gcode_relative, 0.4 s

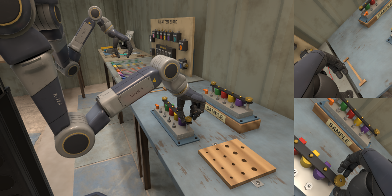R 501 -121 87, -1 -1 -100, 98 19 -1, 29, tips 15 25 124, 23 69 126, 6 68 125, -10 40 65, -22 40 57. L 375 346 253, 0 0 -100, -98 17 0, 32, tips 15 -23 124, 23 -71 126, 6 -70 125, -10 -41 66, -21 -39 59. Base. Camera 192 -610 425, 28 87 -41, 94 -32 -5

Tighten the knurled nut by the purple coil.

T1 G91 G1 X-0.3 Y-0.6 Z-0.1 A0.0 B0.1 C47.3 S29.2
T1 M100 (little) 0.7 -1.1 1.9
T2 G91 G1 X0.0 Y0.0 Z0.0 A0.0 B0.0 C0.0 S32.0
